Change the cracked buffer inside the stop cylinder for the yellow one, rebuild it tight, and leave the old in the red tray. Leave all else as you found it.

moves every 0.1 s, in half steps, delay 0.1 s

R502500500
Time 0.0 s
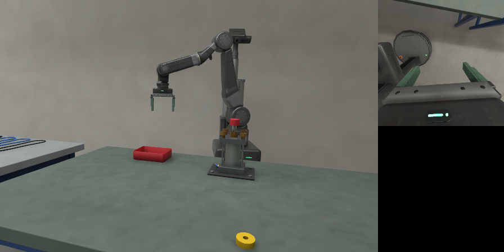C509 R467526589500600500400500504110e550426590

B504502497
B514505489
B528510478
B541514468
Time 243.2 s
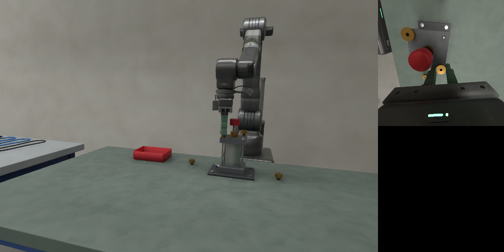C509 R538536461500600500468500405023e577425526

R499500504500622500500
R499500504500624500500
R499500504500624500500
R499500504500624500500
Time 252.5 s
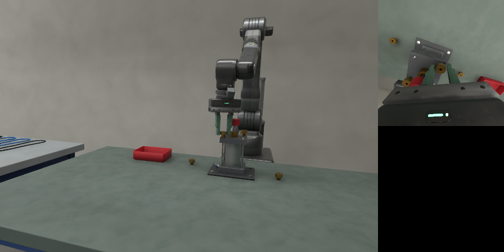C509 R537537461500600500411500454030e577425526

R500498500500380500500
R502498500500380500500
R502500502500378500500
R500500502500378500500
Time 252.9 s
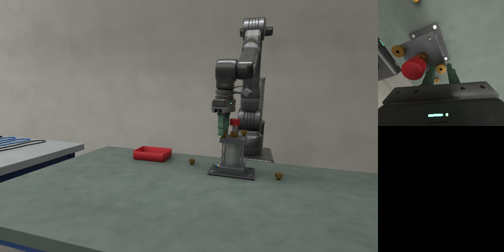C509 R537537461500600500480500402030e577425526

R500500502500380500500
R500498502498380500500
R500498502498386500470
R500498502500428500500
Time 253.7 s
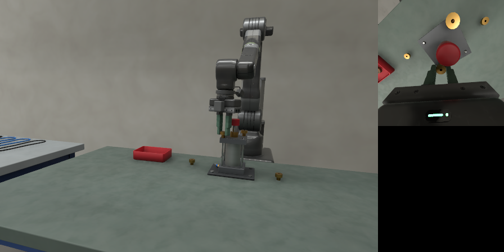C509 R537537461500600500572500431024e577425526

hold
R498500502500546500500
R498500502500592500500
R498500502500612500500
R498500502500616500500
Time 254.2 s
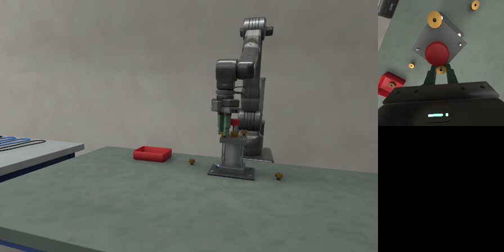C509 R538537461500600500517500402024e577425526

R498500502500616500500
R498500502500614500500
R499500504500614500500
R499500504500616500500
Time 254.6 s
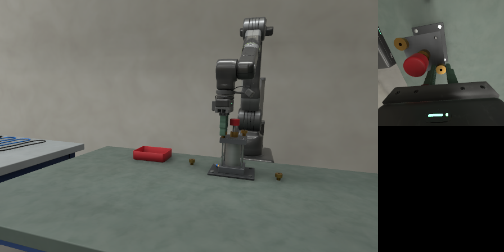C509 R537537461500600500447500415024e577425526

R499500504500616500500
R499500504502614500500
R499500504502614500500
R499500504500612500500
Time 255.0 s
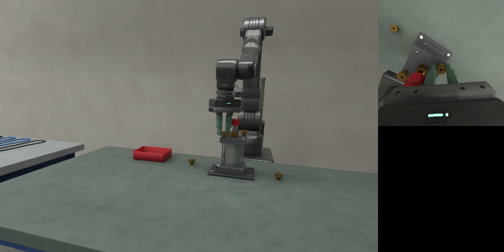C509 R537537461500600500402500482024e577425526

R499500504500592500500
R499500504500570500500
R499500504500558500500
R501500504500556500500
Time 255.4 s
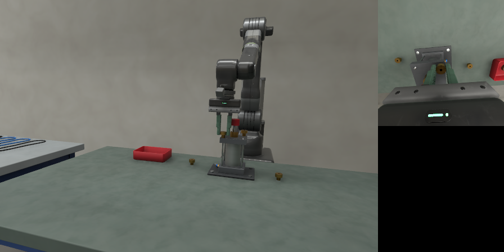C509 R537537461500600500407500537024e577425526

R501500504500556500500
R501500504500556500500
R501500504500556500500
R501500504500556498500
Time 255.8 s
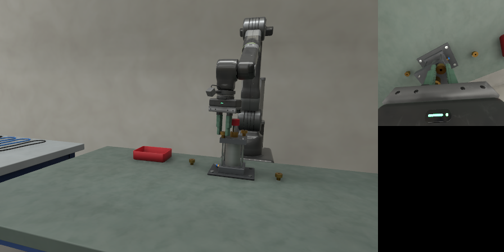C509 R537537461500600500428500570024e577425526

R501500504500556498500
R501500504500558500500
R501500504500558500500
R501500504500556500500
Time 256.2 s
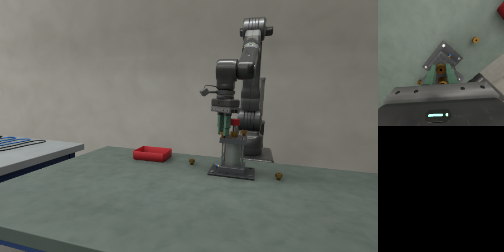C509 R537537461500600500461500592024e577425526

R501500504500544500500
R501500504500530500500
R500498502500500500500
hold
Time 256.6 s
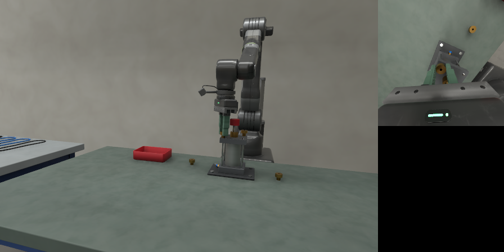C509 R537537461500600500477500597024e577425526

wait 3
R500498502500500500510
R500498502500498500506
hold
hold
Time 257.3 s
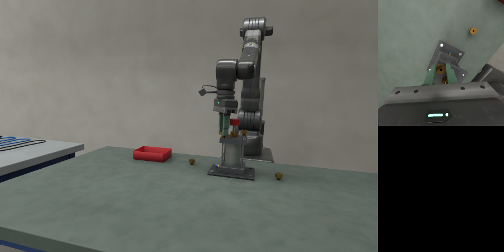C509 R537537461500600500474500597032e577425526

hold
hold
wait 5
R502502500
hold
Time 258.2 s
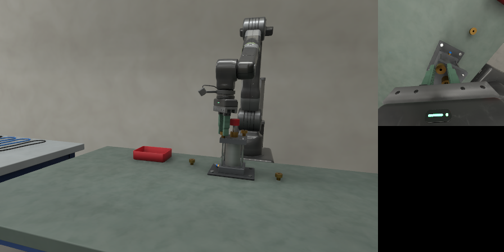C509 R537537461500600500474500597030e577425526

hold
R500498502
hold
R500496502500498500510
R500484502500494500500
R498468502500486500500
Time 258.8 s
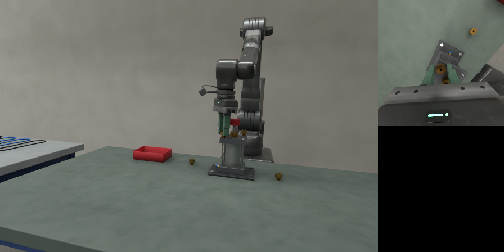C509 R537536461500600500472500596030e577425527

R486456515500474500500
R469454534500460500500
R443476559500452500500
R424504578500448500500
